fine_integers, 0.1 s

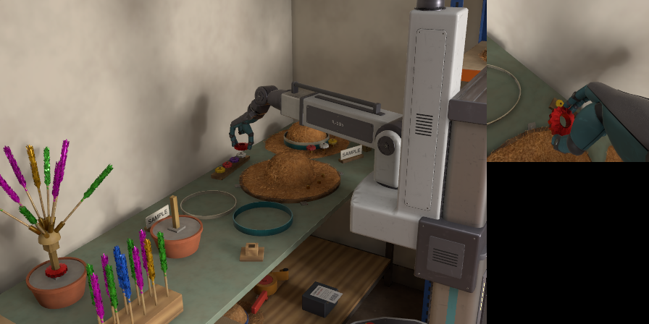R 702 -106 927, 1 0 -100, 100 0 1, 50, tips 16 11 123, 24 76 123, 6 75 123, -8 29 68, -17 31 60. Base. Camera -449 1475 1696, 54 -74 -40, -82 -57 -5
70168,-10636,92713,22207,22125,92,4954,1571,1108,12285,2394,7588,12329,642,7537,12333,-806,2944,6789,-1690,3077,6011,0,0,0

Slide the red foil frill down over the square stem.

69392,-4843,93096,21853,22573,190,3415,1519,1800,12114,2324,7019,12296,639,7014,12223,-832,2956,6621,-1638,3088,6115,3,-5,0
